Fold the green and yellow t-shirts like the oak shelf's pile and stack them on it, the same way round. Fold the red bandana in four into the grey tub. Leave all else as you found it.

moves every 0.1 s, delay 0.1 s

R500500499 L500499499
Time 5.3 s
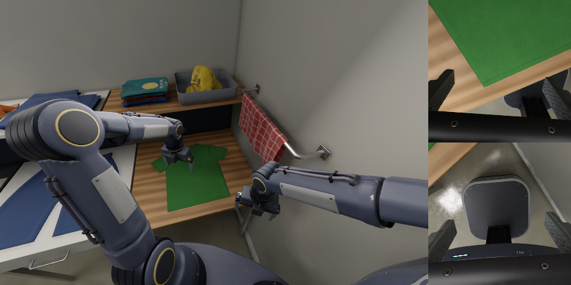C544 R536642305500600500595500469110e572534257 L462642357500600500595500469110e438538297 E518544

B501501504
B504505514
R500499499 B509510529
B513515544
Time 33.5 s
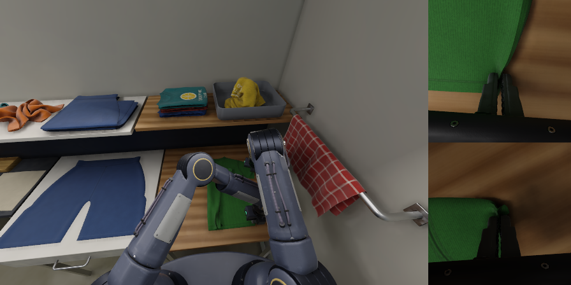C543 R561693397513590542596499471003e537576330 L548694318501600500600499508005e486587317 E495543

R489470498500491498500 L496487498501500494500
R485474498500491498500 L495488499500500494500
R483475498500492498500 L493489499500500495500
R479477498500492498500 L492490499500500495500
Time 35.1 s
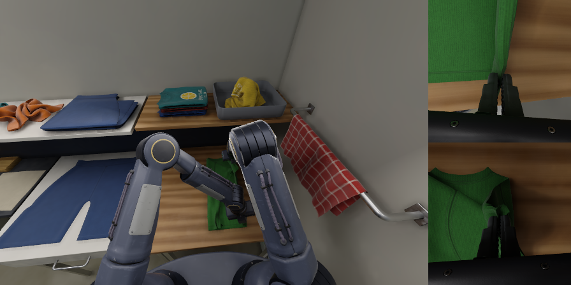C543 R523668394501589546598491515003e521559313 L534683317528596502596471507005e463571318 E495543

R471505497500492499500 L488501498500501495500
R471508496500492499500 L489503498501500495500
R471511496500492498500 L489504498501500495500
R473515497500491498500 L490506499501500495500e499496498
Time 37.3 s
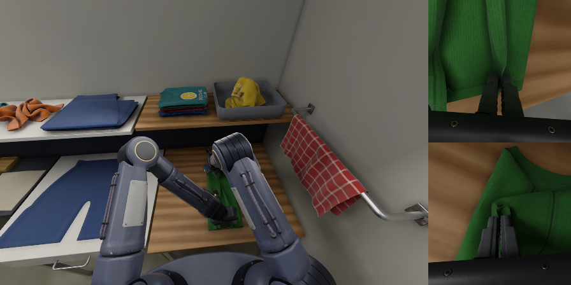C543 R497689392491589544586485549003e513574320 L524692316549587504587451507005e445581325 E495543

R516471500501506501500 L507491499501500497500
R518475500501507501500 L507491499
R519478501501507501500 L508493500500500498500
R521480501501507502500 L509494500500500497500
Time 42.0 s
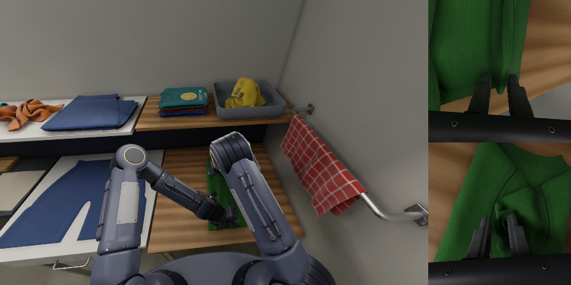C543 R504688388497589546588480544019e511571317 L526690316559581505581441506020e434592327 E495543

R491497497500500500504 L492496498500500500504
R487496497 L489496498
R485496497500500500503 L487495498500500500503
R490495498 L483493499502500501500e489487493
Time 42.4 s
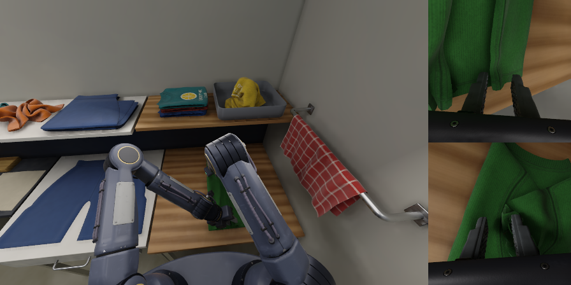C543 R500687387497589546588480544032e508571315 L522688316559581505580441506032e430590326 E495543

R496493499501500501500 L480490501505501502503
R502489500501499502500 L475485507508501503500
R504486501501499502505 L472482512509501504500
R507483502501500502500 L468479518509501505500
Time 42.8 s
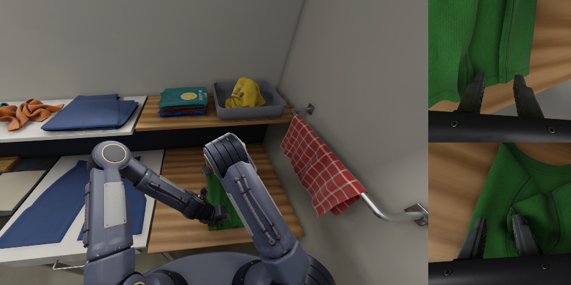C543 R499684387495588547588482545036e508569314 L513684318557582511582443501034e424584322 E495543

R508482502501500502503 L466477522510501505505
R508482503501500502500 L467478524510501504500e492460471
R508484503501500502500 L468481525510501504500e494467473
R509488503500500502500 L471485525510503505500
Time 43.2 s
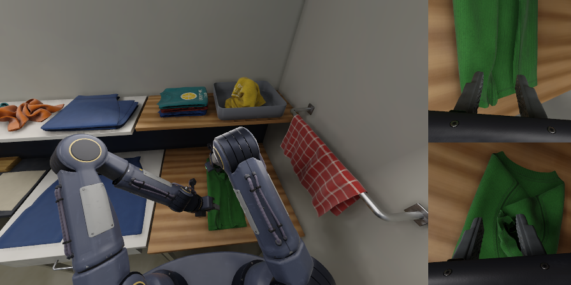C543 R501677389492587548588483544039e513564313 L499675328552583521585449492039e419568311 E495543

R509491502 L474489523511504505500
R509492503500500501500 L475492524512505505500
R509492502500500501503 L475493525512505505503
R509493503 L477493526512505506500
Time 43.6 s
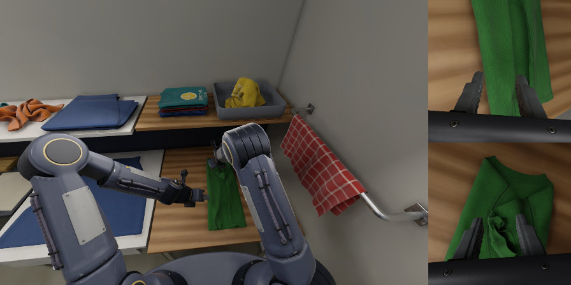C543 R505673390491587548588485544039e519561313 L488670338548582532588457479039e415560303 E495543

R510493503500500501504 L478494527512505506505
R511494503 L478495528513506506500
R511495502500500501500 L480495528512506505500e482510497
R510497502500500501500 L481496530512505505500e481514499
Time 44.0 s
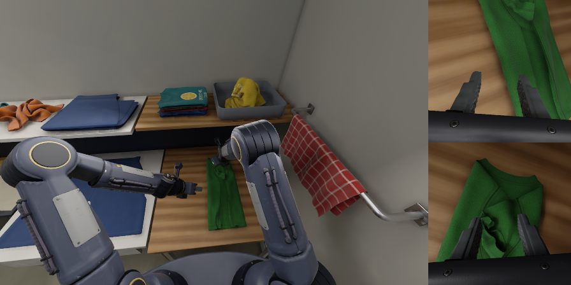C543 R509671392490587548588486544043e524559314 L478668349544579542588469465044e411560300 E495543

R511497502 L482497529511505505500e483515500
R507498502500500501500 L489499518508503504500e490510501
R503499500 L497499506e497504501
Le500501501
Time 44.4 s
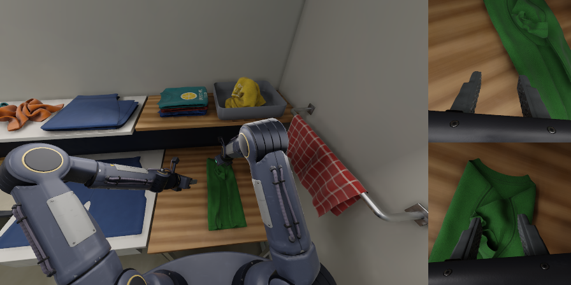C543 R512670393489587548589487544043e529558315 L472668359542576550588480457044e404565300 E495543

L501499499500500500500
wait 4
L501499499
hold
hold
hold
Re495501500
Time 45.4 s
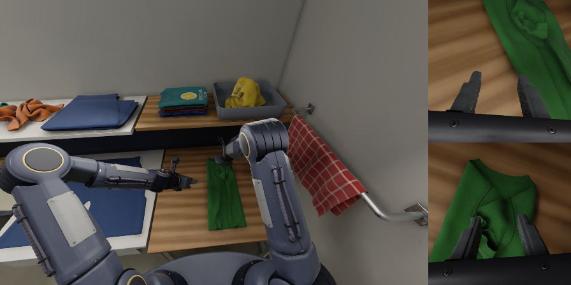C543 R512670393489587548589487544043e529558315 L472667359542576550588479457044e404565300 E495543

Re491502499
Re488502498
Re488503497
R501499499e487503497
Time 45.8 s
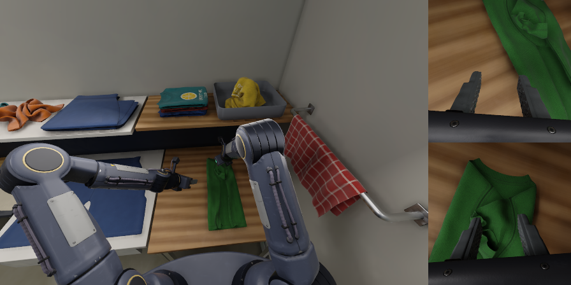C543 R512670393489587547589487545043e526559315 L472667359542576550588479457044e404565300 E495543

Re485504497 L501499499
Re484504497
Re482506496
Re479507495
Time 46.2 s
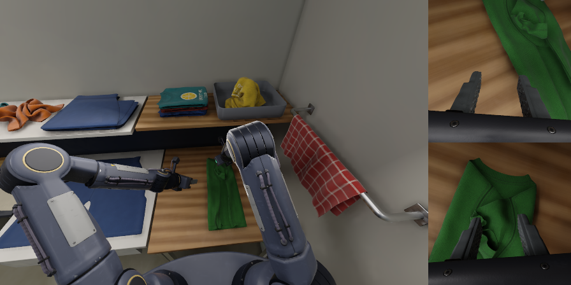C543 R512670393489587547589487545043e520560313 L473667359542576550588479457044e404565300 E495543

Re476509494
Re474511494
Re479510495
hold
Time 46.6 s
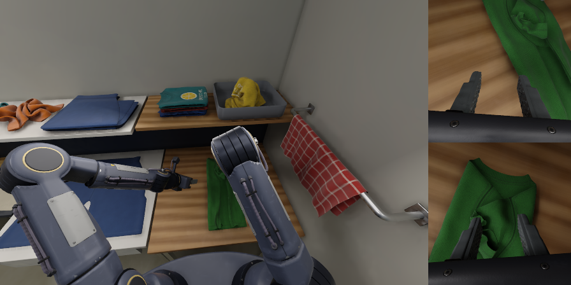C543 R512670393489587547589487545043e511563310 L473667359542576550588479457044e405565300 E495543

hold
R507500504501497502500e516499510 L503500517501503502500
R513501509502493504500e533497518 L505501535503505503500
R518503512502492506500e540498521 L509502543503506504500
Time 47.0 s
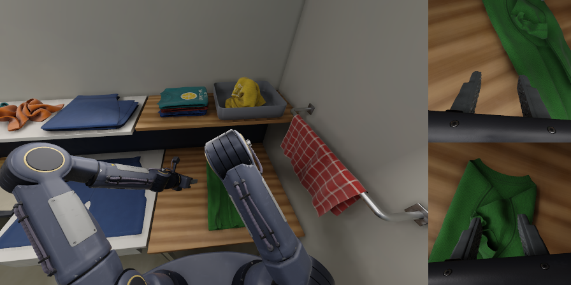C543 R513670393487587548588488546043e511563311 L473667362542576549587480455044e407564301 E495543

R515503512502492506500 L509505541503506504500
R513503512502492506500 L510505539504506504500
R511504512502492505500 L509508537504506504500
R509506513502492505500 L510509535503506505500
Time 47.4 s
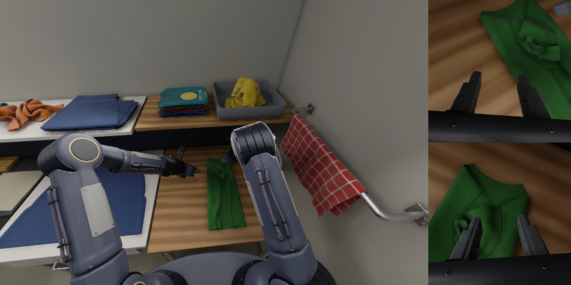C543 R519672398475584548583493556043e526564319 L476670379543576549584487447044e420565310 E495543

R507507513503492506500 L511510535503506505500
R506508513502492506500 L512510533503506504500
R504508513502492505500 L512511531503505504500
R501510513502493504500 L512512531503505503500
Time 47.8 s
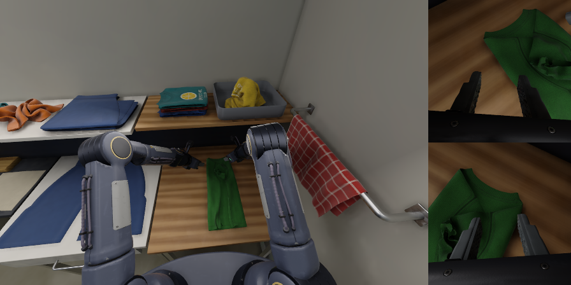C544 R522674403464581547577497563043e536569325 L480673392542577549580494440044e433571318 E495543

R500512514502494504500 L514514530503504503500
R497516514501494503500 L513518527
R496521515501494501500 L516521525501500500497
R495526516501495501500 L516526525
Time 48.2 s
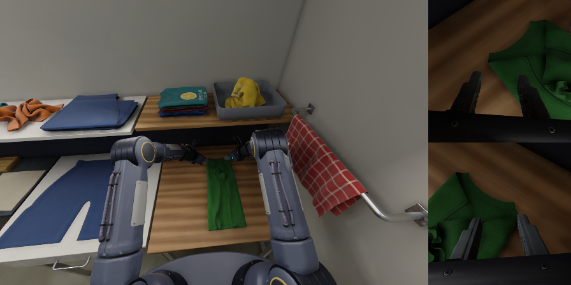C544 R522680410454577544570500572043e541578330 L486680407542577548576500435044e445580324 E495543

R495526516501496501500 L516525522
R496517509 L511516513
R498505502501499500500 L504505504
hold
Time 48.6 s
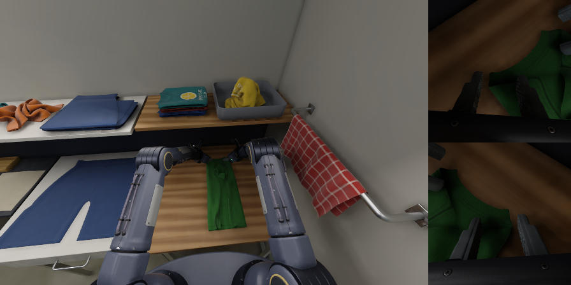C544 R520690416451576542565500576043e541591335 L492690415542577548576499435041e453594328 E495543

hold
hold
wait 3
L499498498
hold
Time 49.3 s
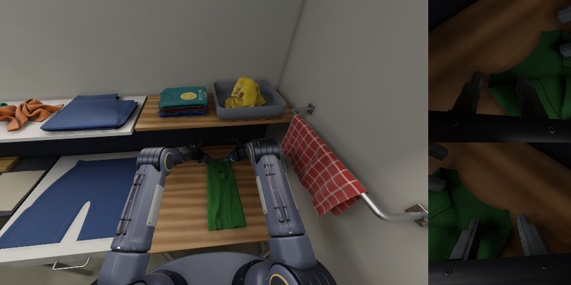C544 R520690416451576542565500576043e541591335 L492690416542576549576500435041e453594328 E495543

L499499499
hold
hold
hold
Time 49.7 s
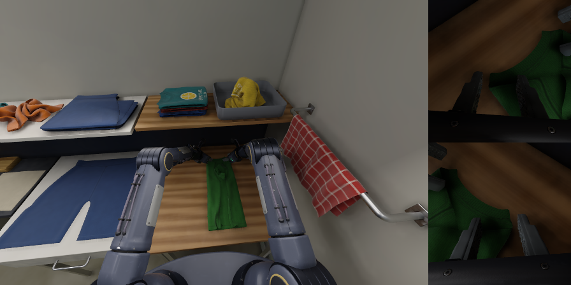C544 R520690416451576542565500576043e541591335 L492690415542576549576500435041e453594328 E495543

R499500498 L501500497
R498502496 L503501495
R498503496 L503502496
R499503498 L501502498
R500503499 L500503499
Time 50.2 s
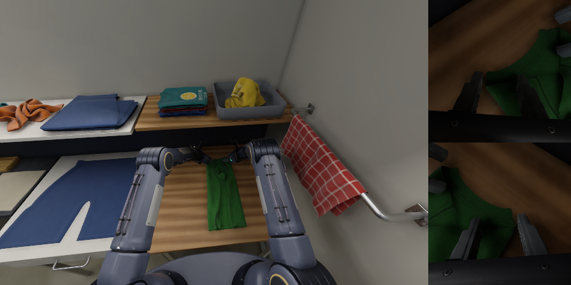C544 R520691416451576542565500576043e541591335 L493691414542576549576500435041e453594328 E495543

R500503499 L499502499
R500503499 L500502499
R500503499 L500502499
R500503499500500500497 L500503499
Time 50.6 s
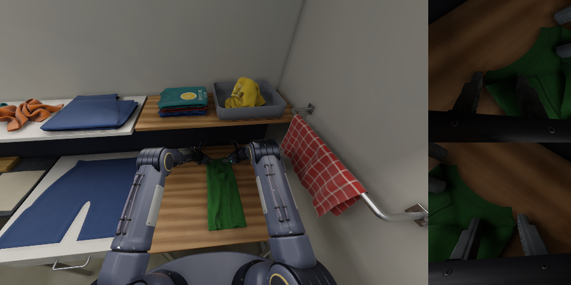C544 R520693416451576542565500576044e542592336 L493692415542576549576500435042e453595329 E495543

R500504499 L499503499
hold
R500503499
L500503499
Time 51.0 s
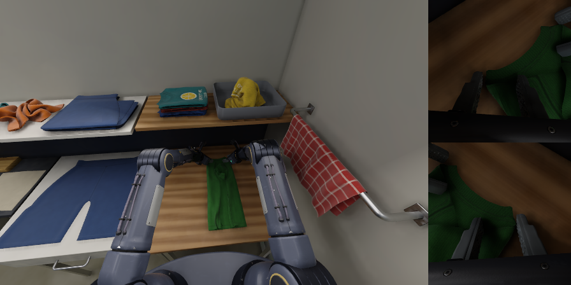C543 R520693416450576542565501576041e542593336 L493693415542576549576500435042e453596329 E495543

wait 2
R500503499500500499496 L499503499500500501495
L500502498
R499503498500500499490 L501502497500500501490
R498503497
R498503497500500499490 L500502498500500501495
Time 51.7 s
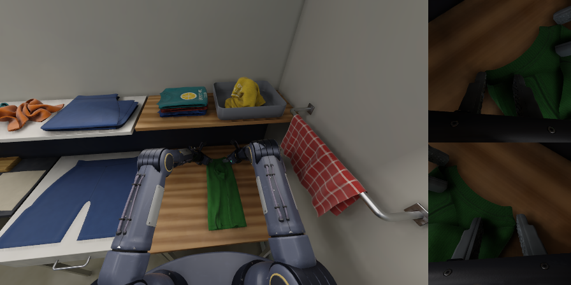C543 R520693416450576542565501576041e542593336 L493693415542576549576500435032e453596329 E495543

R499503497500500499494 L501502497
R499503497500500499490 L501502497500500501494
R499502497 L501503497
R500503497500500499494 L500503498500500500495
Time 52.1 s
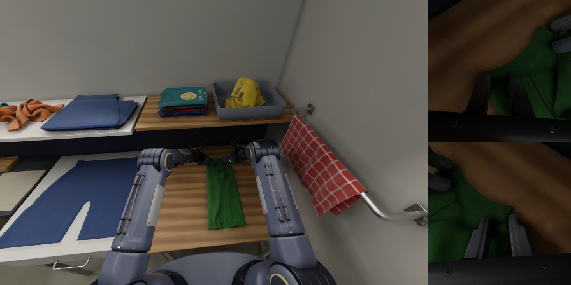C543 R519693415450576542565501576021e542592336 L494693414542576549576500435021e454595329 E495543

R499503497 L501502497
R500503497500500499495 L500502497499500501494
R499503497 L501503497
R500503497500500499497 L501503497500500501497
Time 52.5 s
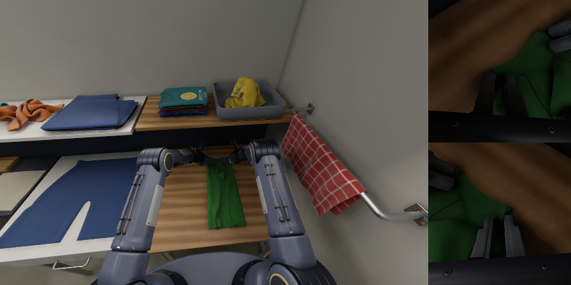C543 R518693415450576542565501576011e542591336 L495693414542576549576500435011e454595329 E495543

R499503496 L501502496
L500503497500500500495
R499503496499500499495 L501503497
R499503496 L501503497
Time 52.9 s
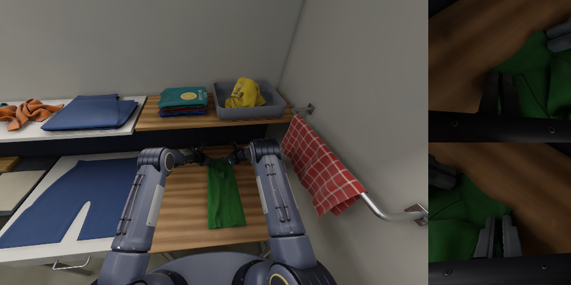C543 R518693414450575543565500576007e542591336 L495693413542576549576500435004e454595329 E495543

hold
R500503497
L500502497
hold
hold
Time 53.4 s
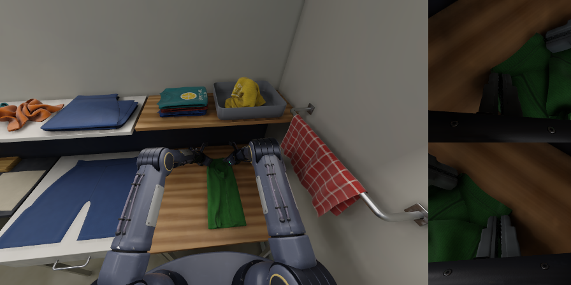C543 R517693414450576542565500576004e542590336 L495693413542576550576500435003e454594329 E495543

hold
R501491492499500499500 L501490491499502502500
R502478486499499498500 L501478483499504503500
R503470482499498498500 L501470479500504503500
R503471479 L501472477501504503500
